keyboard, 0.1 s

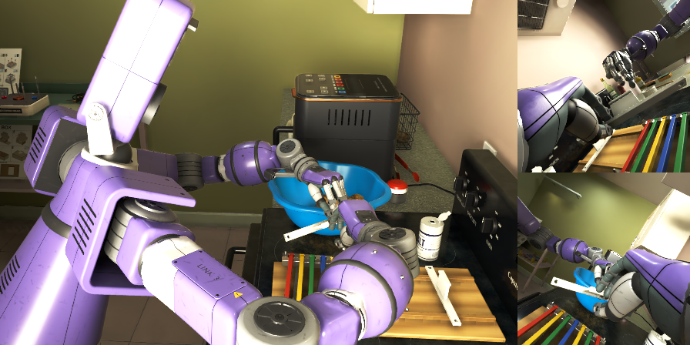R 157 514 840, -16 77 62, -8 -63 77, 17, tips 15 31 124, 24 63 126, 6 63 125, -10 40 66. L 172 549 967, 33 73 -60, -37 68 63, 1, tips 15 -39 124, 23 -55 126, 6 -55 125, -10 -42 56. Base. Camera 693, 0 41 91, 100 0 0

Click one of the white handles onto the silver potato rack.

R> r4 w11 i3 q4 x1 L> a1 x1
